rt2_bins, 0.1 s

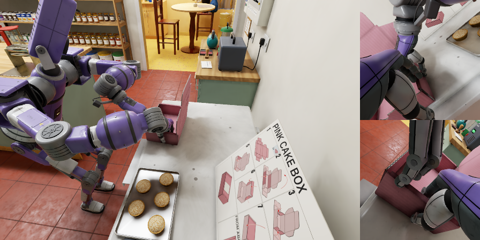R 633 -109 26, 6 2 -100, 6 100 2, 4, tips 16 34 124, 24 52 126, 4 52 125, -12 52 121. L 530 -109 80, 15 -2 -99, -98 16 -15, 64, tips 15 -7 124, 21 -86 126, 4 -86 125, -13 -86 122. Base. Camera 777 -663 593, -10 77 -63, 99 13 0

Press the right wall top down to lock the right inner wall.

0 128 128 128 128 128 128 255 128 126 129 128 130 129 128 128 128 128 128 128 129 128 124 128 128 128 86 128 128 128 128 128 128 128 128 128 128 128 128 128 128 128
